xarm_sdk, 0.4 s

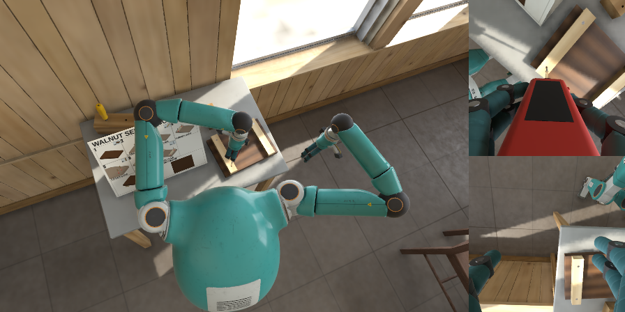R 283 -411 235, 0 0 -100, -34 94 0, 110, tips 0 -64 146, 12 63 146, -12 63 147. L 325 -79 227, 1 -1 -100, 83 -55 1, 35, tips 0 27 145, 12 -26 146, -12 -26 146. Base. Camera -142 99 1359, 36 -14 -92, -14 -99 9
right.set_servo_cartesian([283.0, -411.3, 235.0, 179.8, 0.1, -159.8])
right.set_gripper_position(741)
right.move_thumb(0.0, -64.2, 145.9)
right.move_index(11.5, 63.2, 146.4)
right.move_middle(-11.5, 62.6, 147.0)
left.set_servo_cartesian([324.6, -79.1, 226.9, 179.4, 0.0, 56.5])
left.set_gripper_position(239)
left.move_thumb(0.0, 26.6, 144.6)
left.move_index(11.5, -25.9, 146.1)
left.move_middle(-11.5, -25.9, 146.2)
base.move(0.0, 0.0, 0.0)

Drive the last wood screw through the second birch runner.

right.set_servo_cartesian([282.6, -411.4, 235.1, 179.8, 0.1, -159.8])
right.move_thumb(0.0, -64.3, 145.9)
right.move_index(11.5, 62.9, 147.2)
right.move_middle(-11.5, 63.0, 146.9)
left.set_servo_cartesian([323.6, -79.1, 210.5, 179.9, 0.2, 56.5])
left.set_gripper_position(138)
left.move_thumb(0.0, -5.6, 130.8)
left.move_index(11.5, 0.0, 137.1)
left.move_middle(-11.5, 0.0, 137.2)
base.move(-0.1, 0.1, 0.0)
